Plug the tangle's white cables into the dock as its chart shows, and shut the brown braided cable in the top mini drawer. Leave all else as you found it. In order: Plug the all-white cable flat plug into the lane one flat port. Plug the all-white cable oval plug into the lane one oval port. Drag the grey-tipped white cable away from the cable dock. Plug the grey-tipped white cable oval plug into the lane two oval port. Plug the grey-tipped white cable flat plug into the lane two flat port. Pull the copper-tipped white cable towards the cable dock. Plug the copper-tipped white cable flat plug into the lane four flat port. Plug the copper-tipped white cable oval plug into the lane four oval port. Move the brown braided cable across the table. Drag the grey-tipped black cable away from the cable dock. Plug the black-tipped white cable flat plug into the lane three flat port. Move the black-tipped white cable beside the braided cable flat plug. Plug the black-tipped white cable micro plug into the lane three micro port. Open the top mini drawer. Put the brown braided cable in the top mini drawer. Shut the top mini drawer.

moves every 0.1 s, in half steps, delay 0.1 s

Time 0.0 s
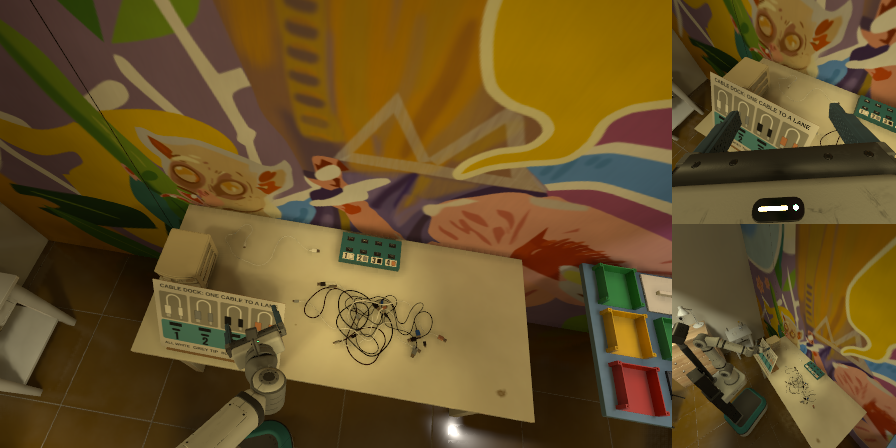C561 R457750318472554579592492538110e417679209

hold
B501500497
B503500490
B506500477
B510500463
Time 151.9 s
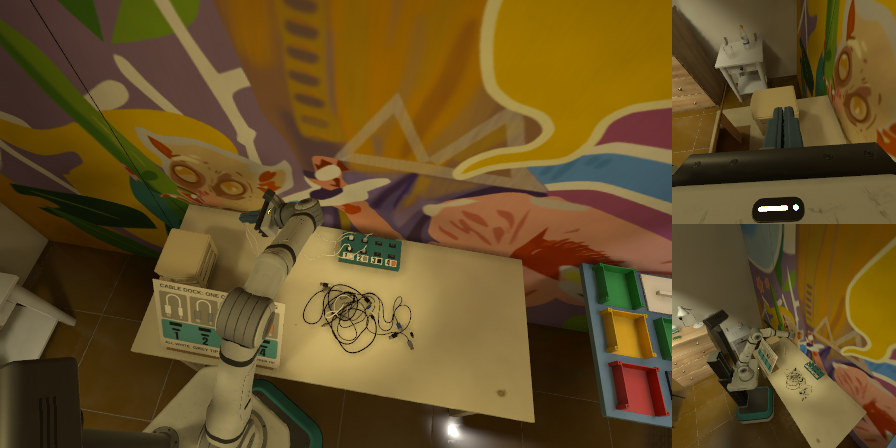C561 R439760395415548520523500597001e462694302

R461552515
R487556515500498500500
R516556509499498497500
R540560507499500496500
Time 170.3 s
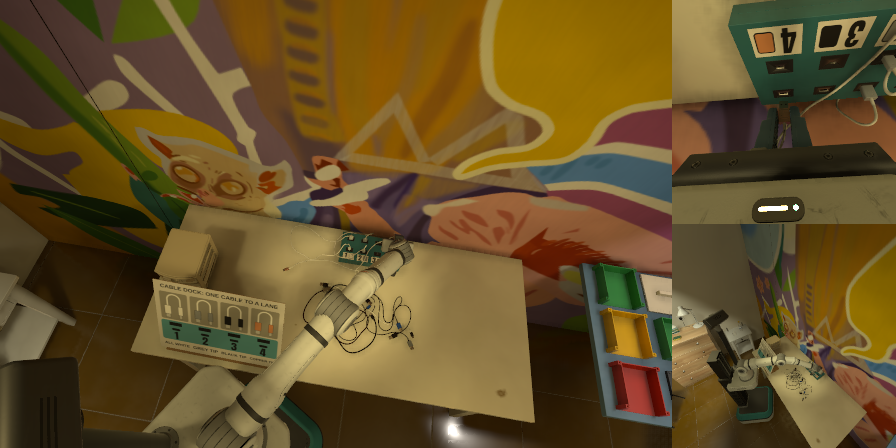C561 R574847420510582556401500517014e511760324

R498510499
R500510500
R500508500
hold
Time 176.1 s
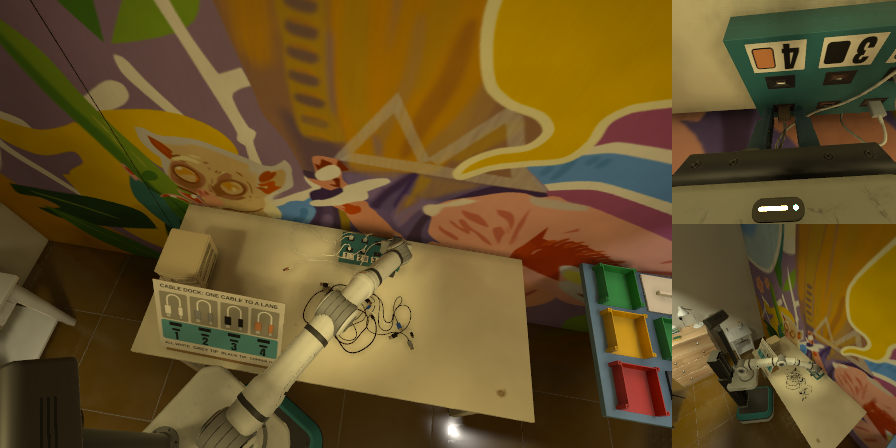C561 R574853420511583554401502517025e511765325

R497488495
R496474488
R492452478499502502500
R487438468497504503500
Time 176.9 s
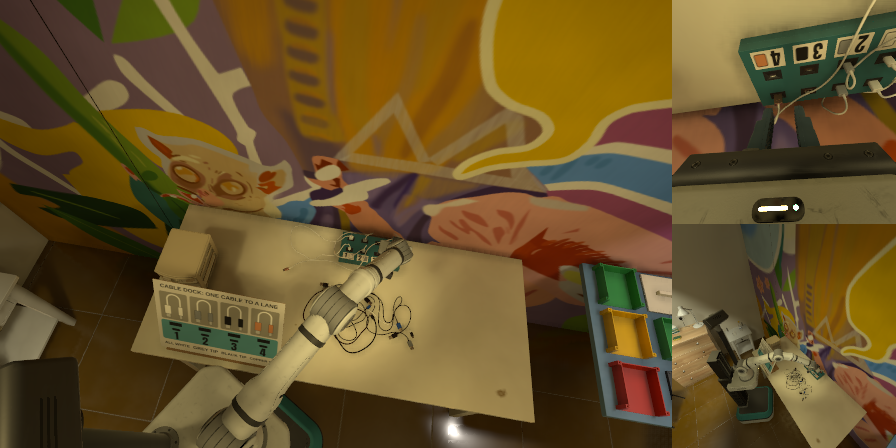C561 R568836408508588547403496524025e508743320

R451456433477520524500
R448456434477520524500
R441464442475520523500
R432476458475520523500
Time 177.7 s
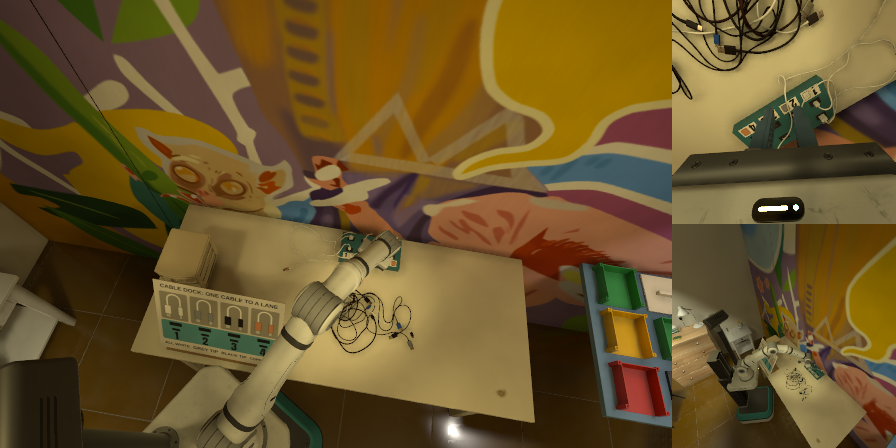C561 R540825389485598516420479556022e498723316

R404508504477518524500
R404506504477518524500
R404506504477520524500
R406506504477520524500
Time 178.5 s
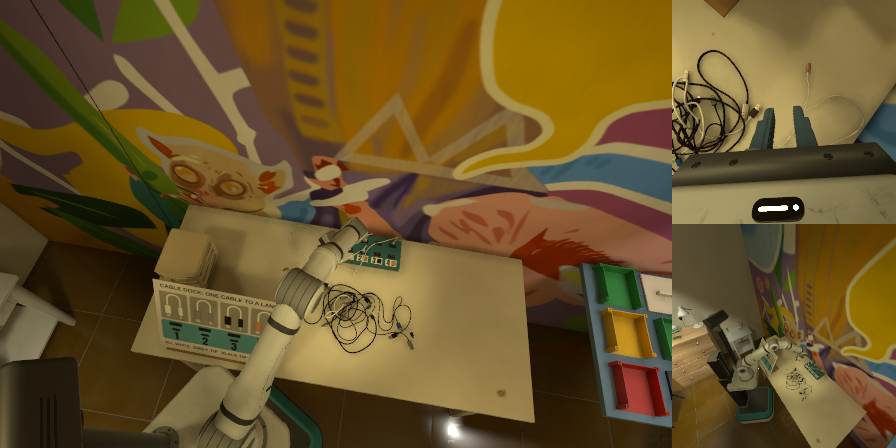C561 R499828391454588493449480584022e487726325

R431550511477520524500
R437560513480520523500
R441566514480520523500
R442566515480520523500
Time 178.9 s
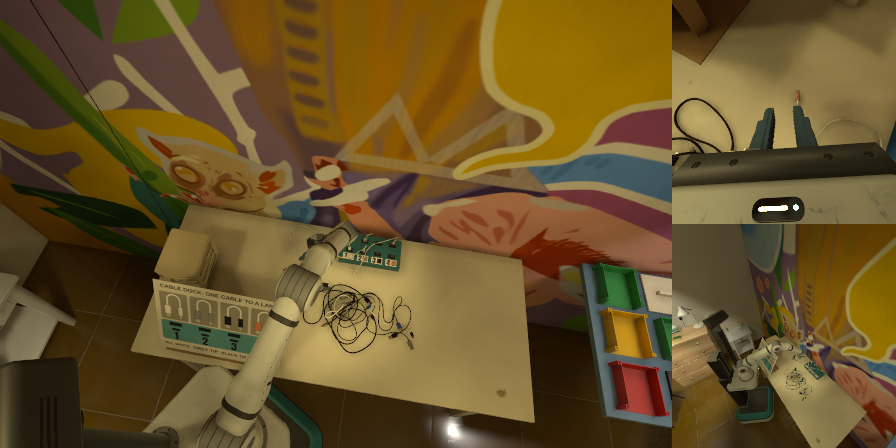C561 R484840393438577487465487593022e486737333

R445564513480518523500
R451558513480516521500
R463544511487514515500
R475528506491510509500
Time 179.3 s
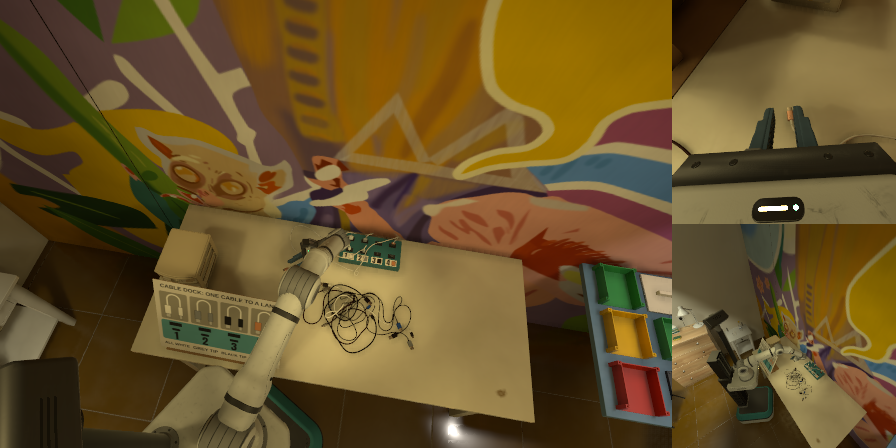C561 R472853396425564485478498598022e486754339

R489510503
hold
hold
hold
hold
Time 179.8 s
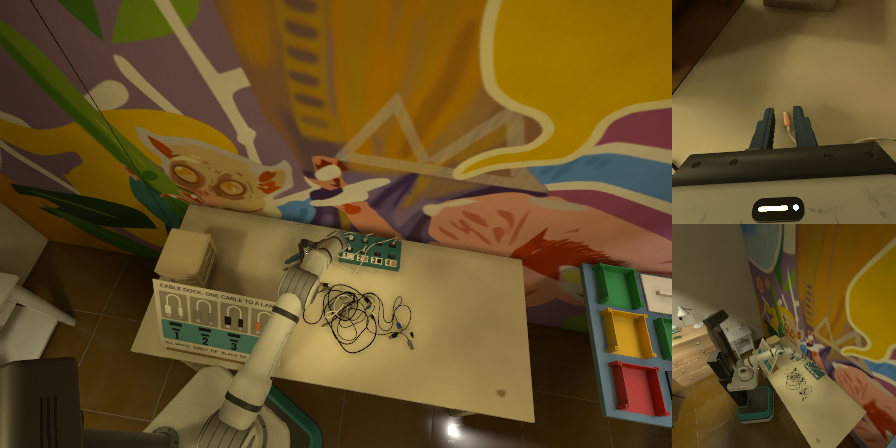C561 R470855397423562485482500598022e486759341

R500506500500496500500
R499512502500494500500
R499518504500492500500
R499520504500492500500
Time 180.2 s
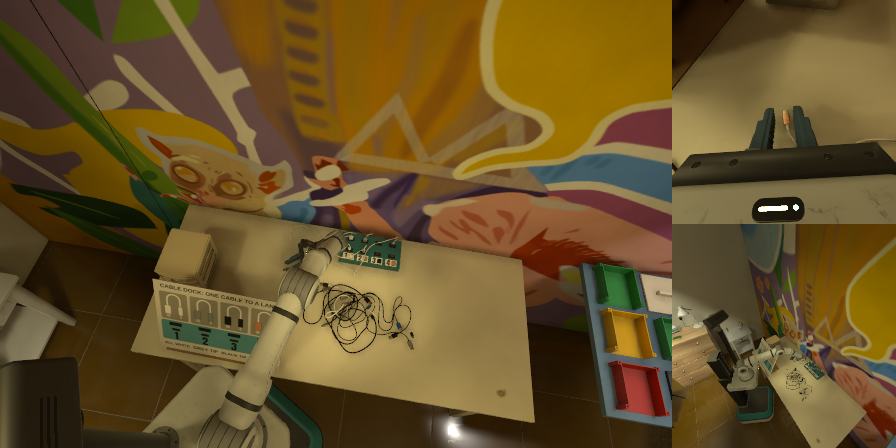C561 R470857397423562483479500598022e486761341

R499518502500494500500
R499514502500496500500
hold
hold
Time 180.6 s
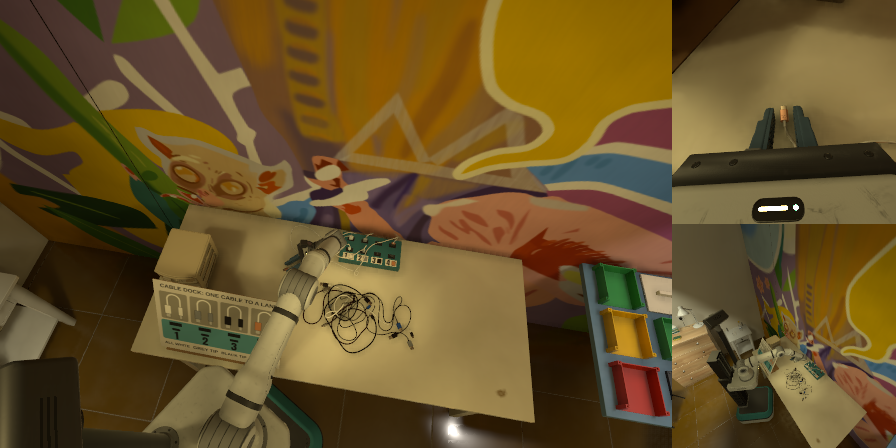C561 R470861398424562480474500597022e485767343

hold
hold
R500504500
R500506500
R501508498
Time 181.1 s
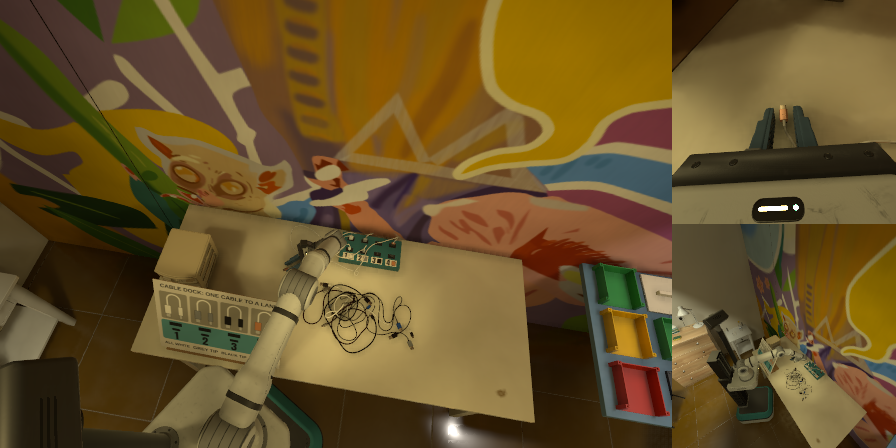C561 R470861398424562480474500597022e485767343

R501508498
R500500500
hold
hold
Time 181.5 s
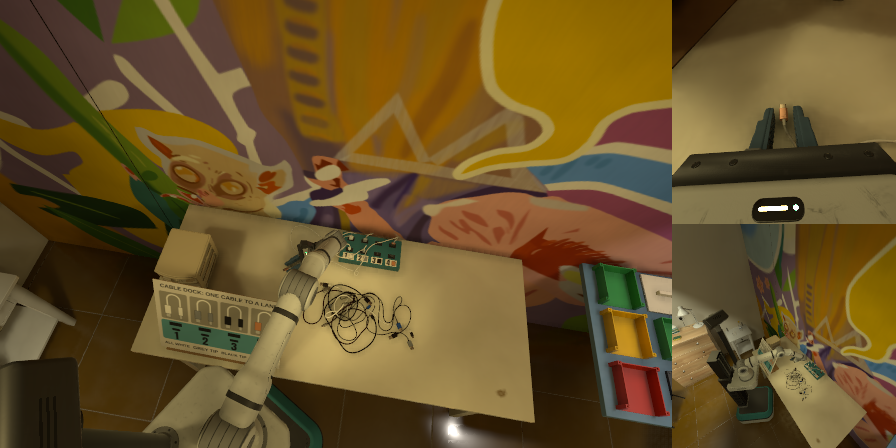C561 R470862398424561480474500597022e485768343

hold
hold
hold
R500500500500500500478
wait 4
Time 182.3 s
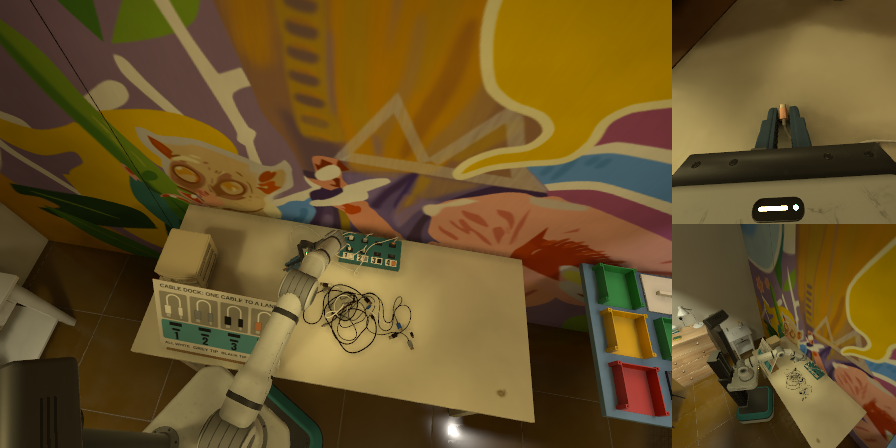C561 R470862398424561480474500597011e485768343

hold
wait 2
R499486496504498499500
R502468494511498499500
R511442491520496498500
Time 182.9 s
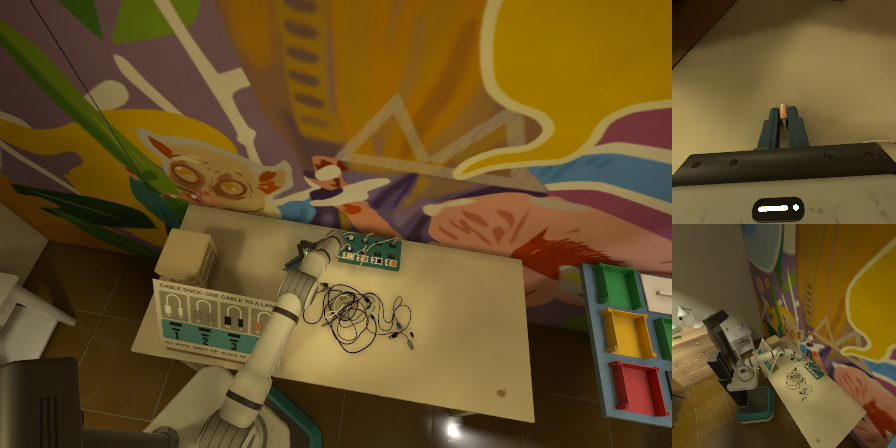C561 R470861397424562480474499597010e485766342

R522420491528496497500
R537402491538496494500
R549392491544494489500
R562390491546496484500
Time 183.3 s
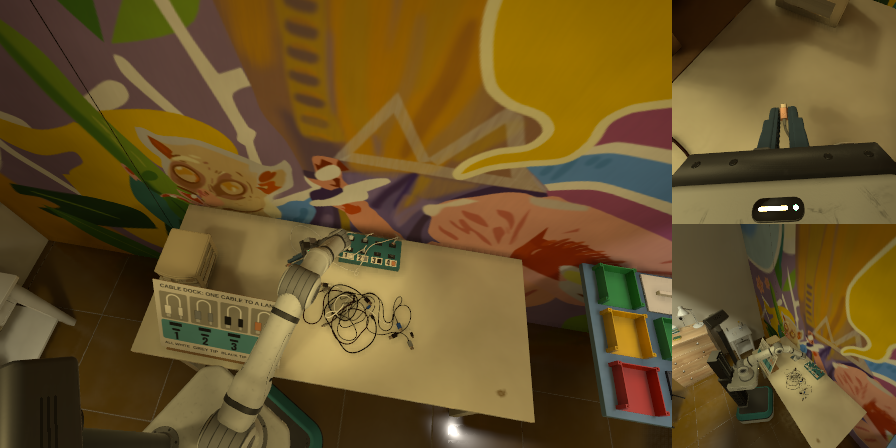C561 R475845396426567492471480594010e487746336

R570392494547496480500
R575394496546496477500
R577394496544496475500
R578394494544496470500
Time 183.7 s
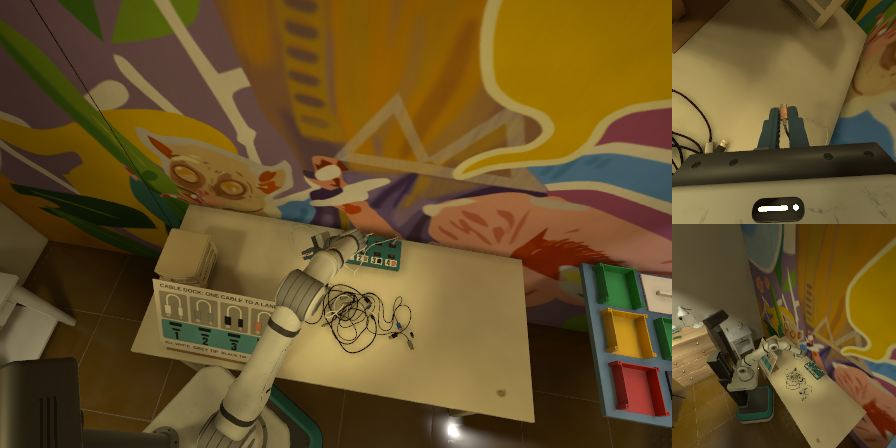C561 R490821395436575515464453580010e488722322

R578394494542496468500
R582396496541496467500
R588402496537498466500
R597410494534498463500
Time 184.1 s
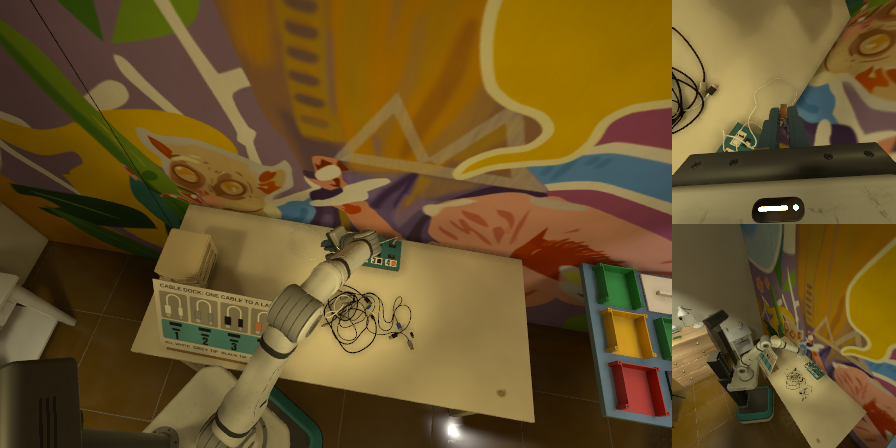C561 R507798394453579539449440561010e486705306

R603418494532500462500
R611424497530502461500
R616428494525502462500
R618428493523504461500
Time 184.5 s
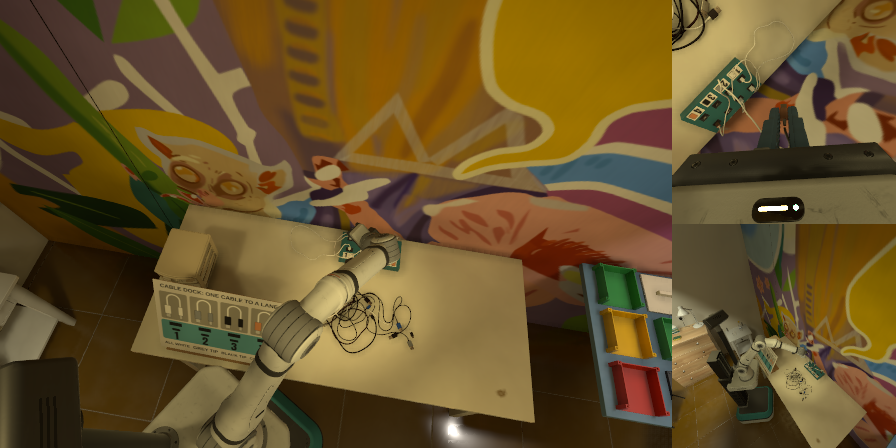C561 R529780393475577558432443546010e486698296

R620430494522504461500
R620432494520504460500
R621438496518504460500
R625450499515506461500
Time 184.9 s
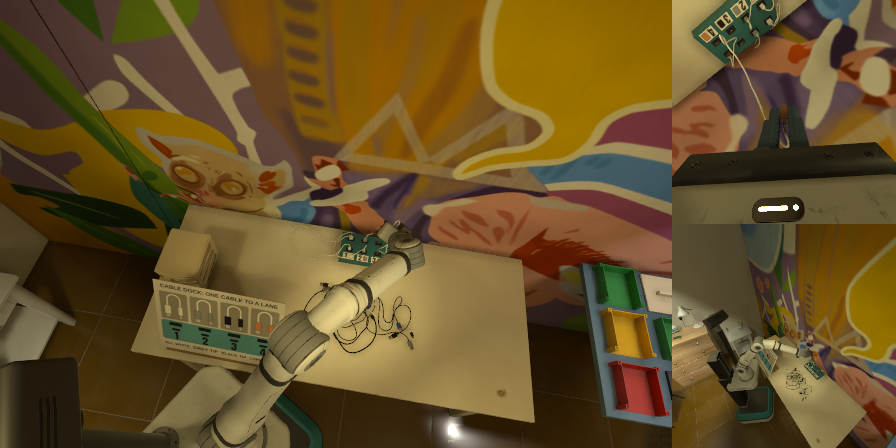C561 R556764392498571571418458539010e489698291

R628464503512506464500
R632480508510506465500
R627492511509504467500
R580498508505504479500
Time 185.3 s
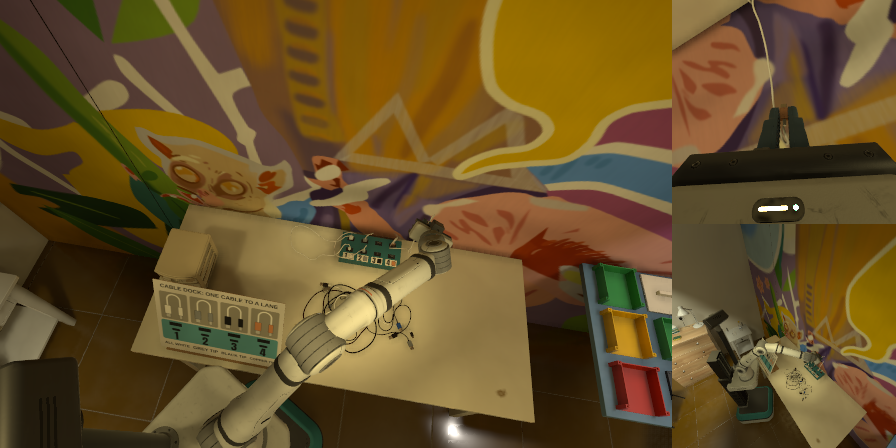C561 R583756392519562576411478539010e499704292

R527500503
hold
hold
hold
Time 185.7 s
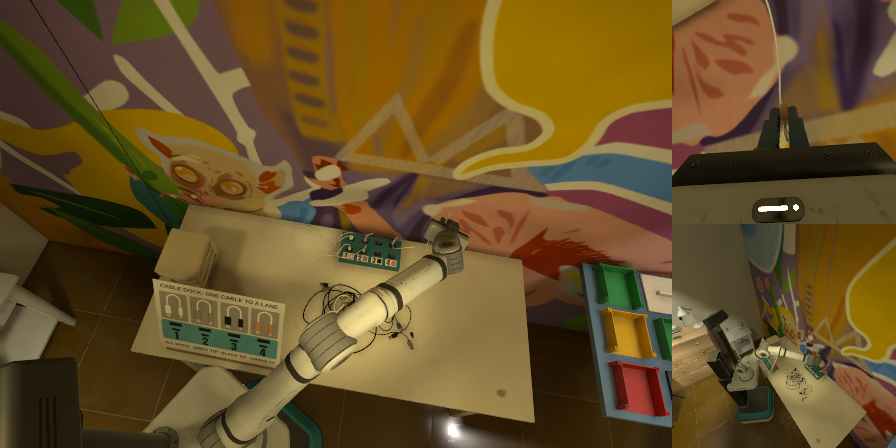C561 R593755393526558578410486540010e503709293

R499502502
R506500502501500498500
R551498504504502487500
R604498510507504473500
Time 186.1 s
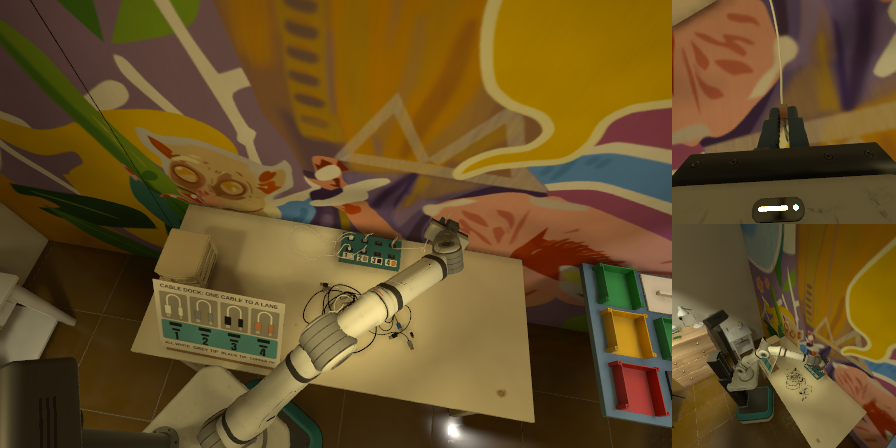C561 R594755393526558578410486540010e504709294

R626510513507504466500
R618524514506504468500
R590546515504504474500
R566572518501502479500
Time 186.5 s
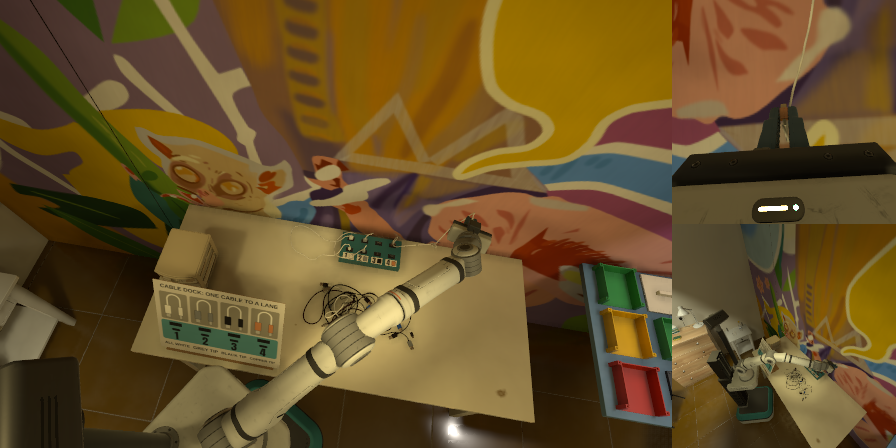C561 R617758396539548579409504542010e517726298

R541600522496500486500
R521620524492498493500
R505626523491496497500
R493624521490496499500
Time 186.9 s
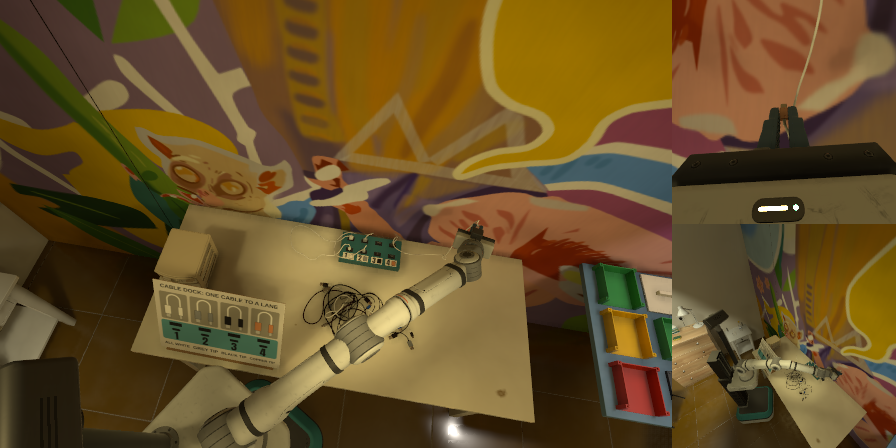C561 R627778400543545578410514542010e524746303

R473616516489496503500
R451610515485494508500
R424598513483492513500
R406594509482490517500
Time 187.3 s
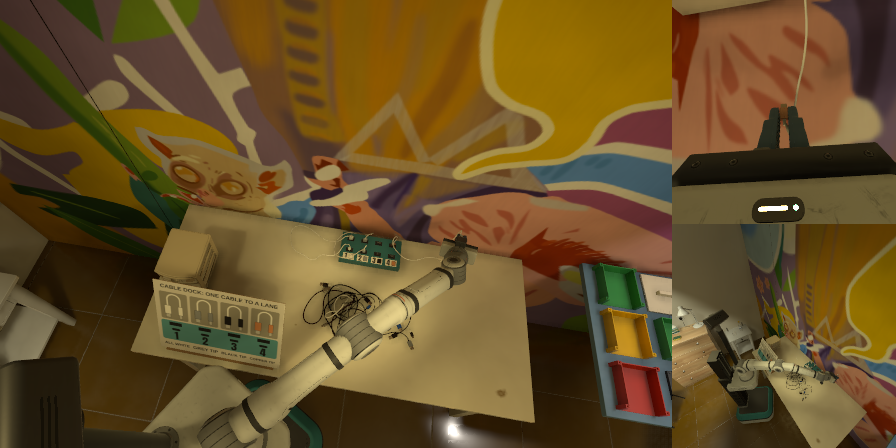C561 R622804404540553575408516537010e524754307

R397588506480490516500
R392588506480488516500
R390582508482488517500
R391576506484488516500
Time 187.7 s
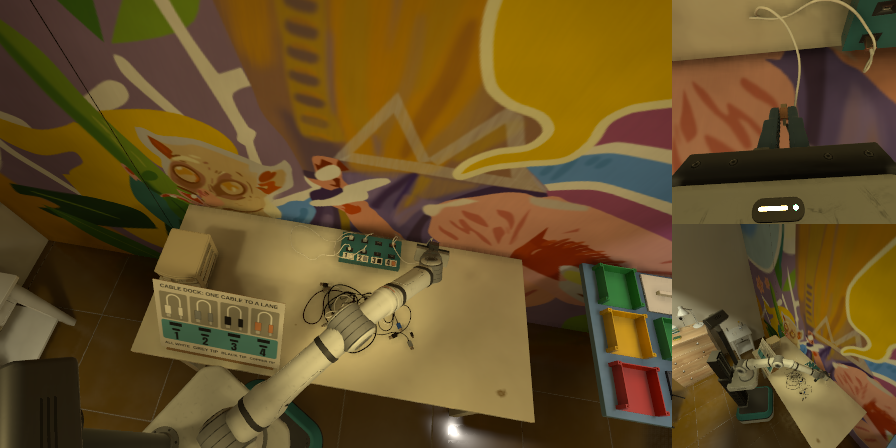C561 R601824406527567569404510528010e519747312

R395570505487488515500
R408564505487490513500
R431554504491492509500
R453544501494494506500
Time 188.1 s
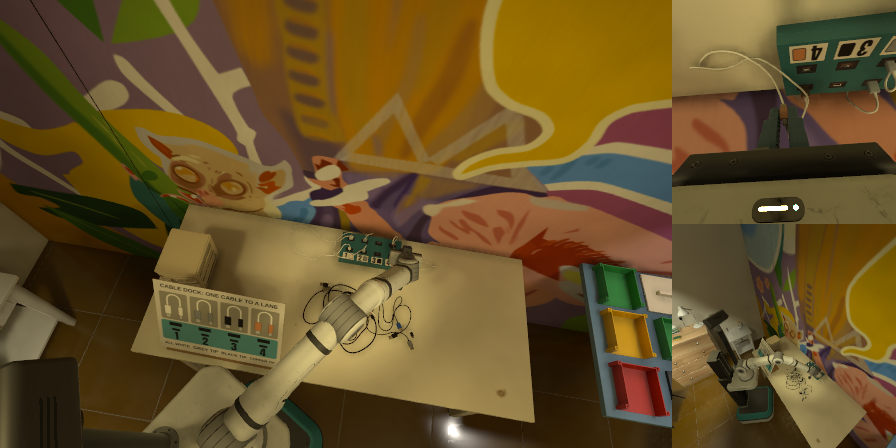C561 R578840407514576563402503519010e513745316

R477532499
R494520500
hold
R500502500
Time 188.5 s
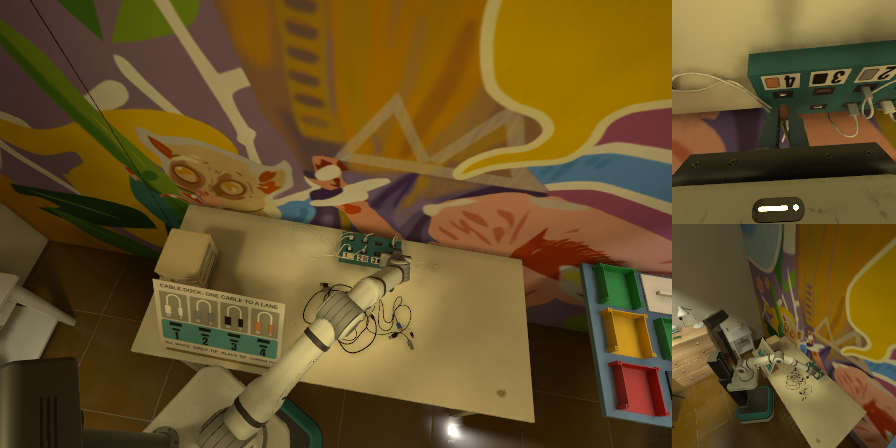C561 R572848408511578561401500517010e512747318

hold
hold
R499506504494498500500
R498512506487498500500
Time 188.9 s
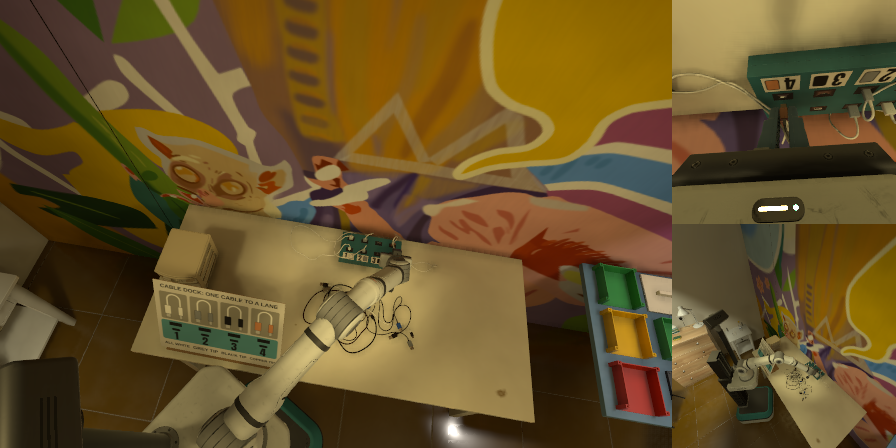C561 R572848408511579561401500517010e512747318

R499514504
R500510500496500501500
R501508498
R500506500
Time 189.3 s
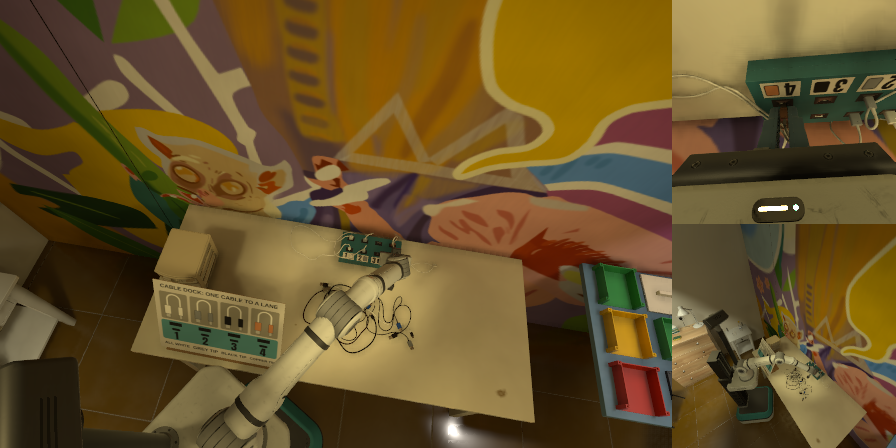C561 R572851408510582556401501516010e512750320

hold
hold
R501504498
R501504496
hold
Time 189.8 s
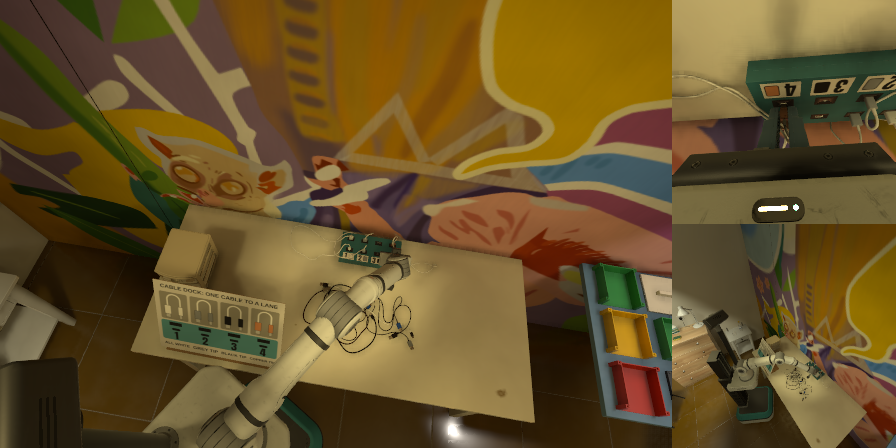C561 R572851408510582556401501516010e512750320

R503504497
hold
R503502497
R503504497
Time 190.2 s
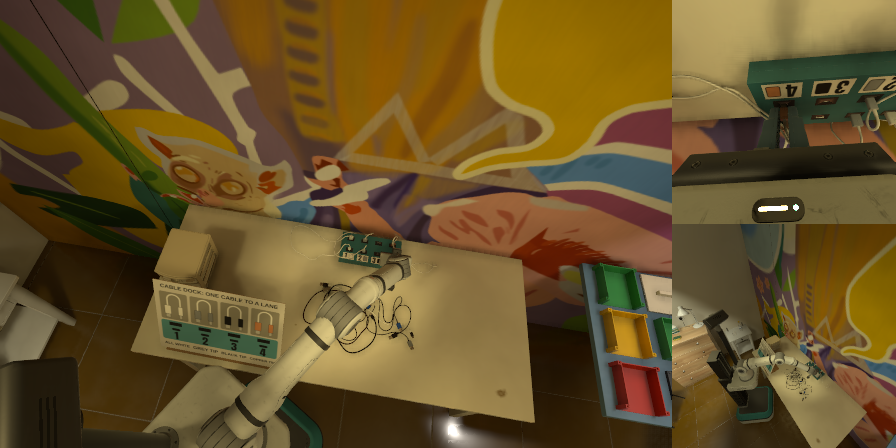C561 R572851408510582557401501516010e512751320

R501506498
R499508497
R499510497
hold
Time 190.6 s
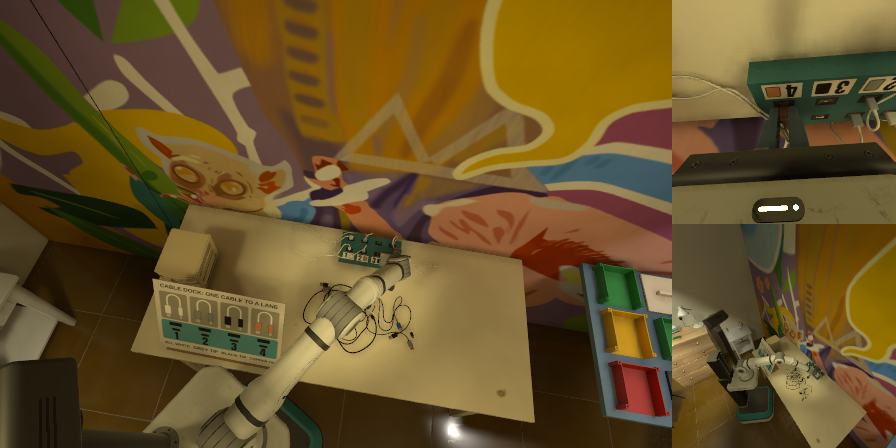C561 R572851408510582557401501516010e512751320

hold
R498512499
R498516499
R498520499
R498520499
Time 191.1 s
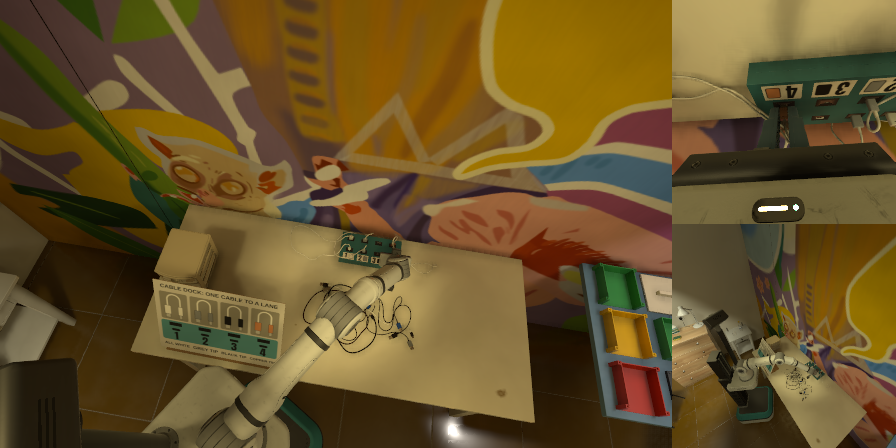C561 R572852408510582557401501516010e512751320

R499520497
hold
hold
R498514499
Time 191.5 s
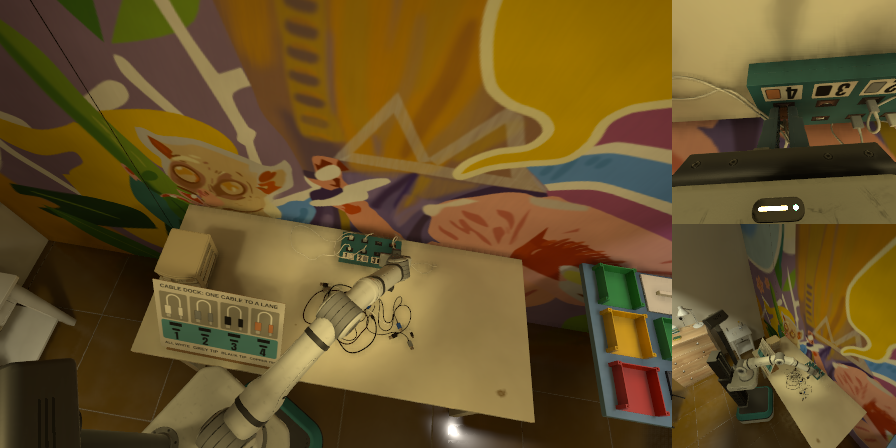C561 R572852408510581557401501516010e513751320

R496510499497500501500
R497508497502500501500
R497508497507500498500
R497510497509500499500
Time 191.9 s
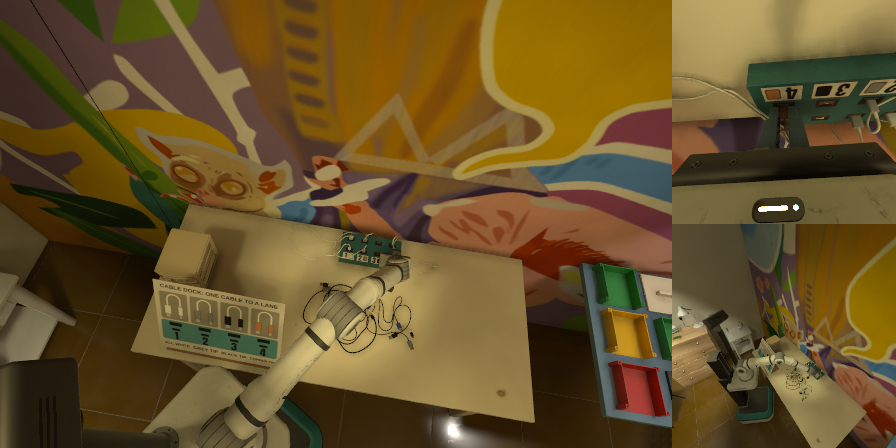C561 R572852408511580559401501516010e513751320

R497510497509500499500
hold
hold
hold
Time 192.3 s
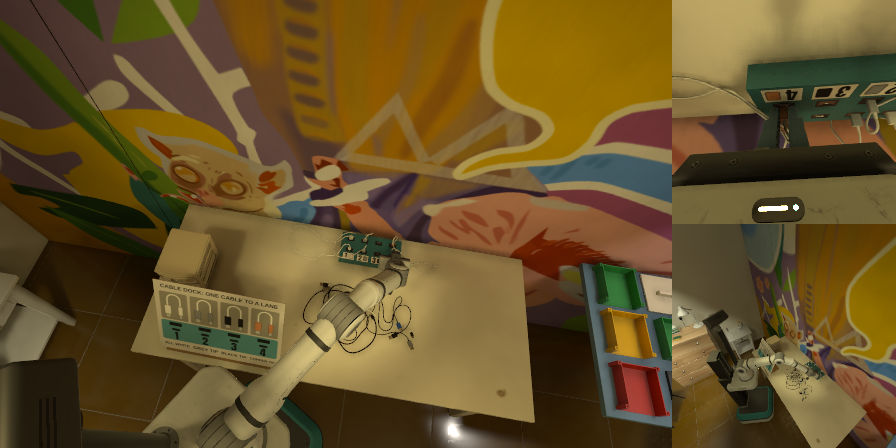C561 R572852408512576564401502516010e513750319

R499512497
R499514497
R499518497
R499520497
hold
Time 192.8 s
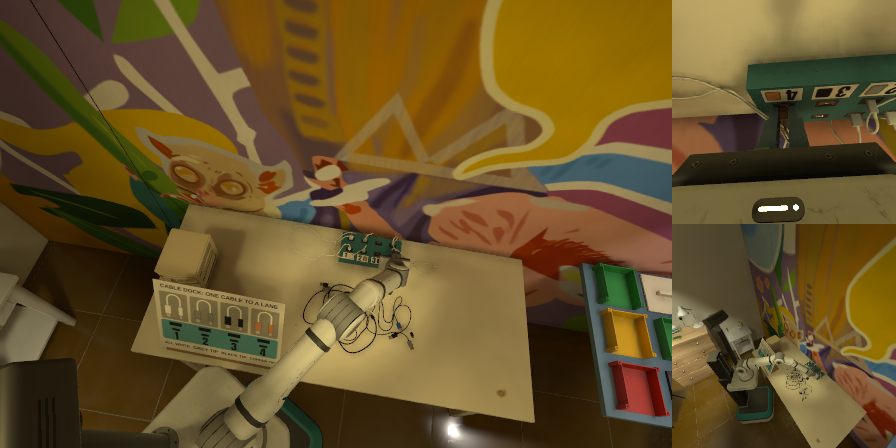C561 R572852408512576564401502516010e513750319

hold
R499508497497500501500
R497502497
R498502499489500503500
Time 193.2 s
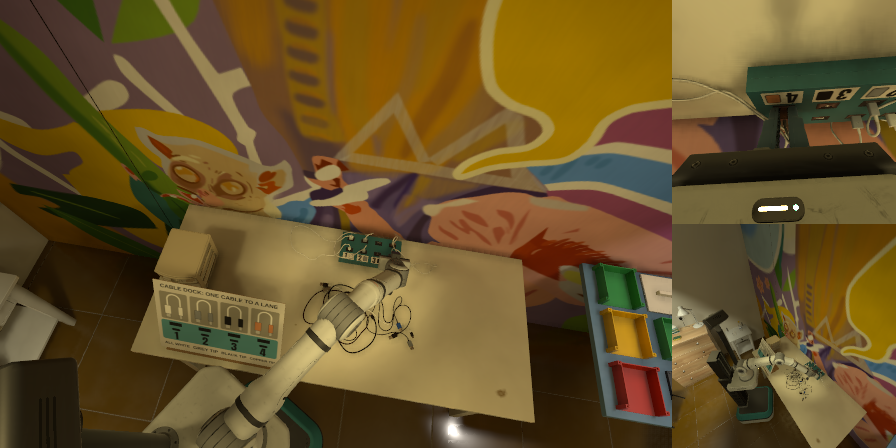C561 R572853408512576564401502516010e513750319

R497500501480500504500
R497500501477500505500
R497500503480500504500
R499500502489500503500
